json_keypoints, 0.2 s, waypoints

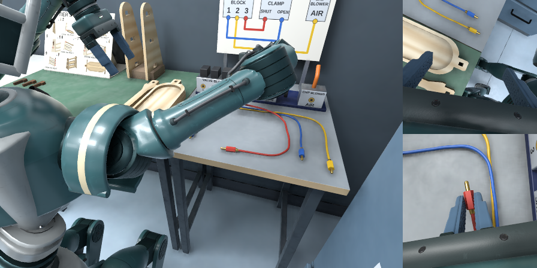R 492 -419 901, 0 52 -85, 100 1 1, 14. L 306 -109 1089, 5 -44 -90, -99 -12 0, 110. Base. Camera -222 -443 1288, 78 18 -60, 21 -98 -1
{"right": {"points": [491.1, -481.7, 1003.8, 474.5, -419.4, 901.2, 508.9, -419.0, 901.6]}, "left": {"points": [300.2, -56.1, 1196.8, 241.9, -117.1, 1089.5, 370.9, -100.9, 1089.0]}, "base": [0.0, 0.0, 0.000]}

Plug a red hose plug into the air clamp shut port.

{"right": {"points": [486.7, -484.6, 1037.6, 486.6, -420.5, 935.6, 506.7, -424.0, 935.5]}, "left": {"points": [300.0, -55.8, 1196.6, 241.9, -116.9, 1089.3, 370.9, -100.6, 1088.9]}, "base": [-0.2, 0.1, 0.000]}
